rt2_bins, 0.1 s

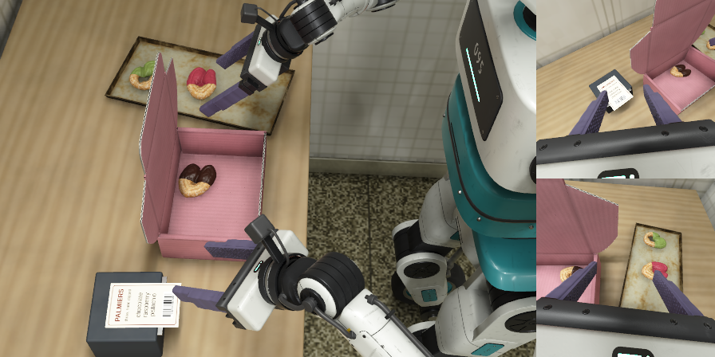R 531 -209 125, 66 -14 -74, -22 -98 -1, 112. L 537 218 206, 65 -40 -64, -52 -85 0, 70. Base. Camera 443 661 1094, -1 -56 -83, -100 1 0

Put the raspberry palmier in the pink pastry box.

0 128 111 123 128 128 123 25 128 128 128 128 128 128 115 128 128 128
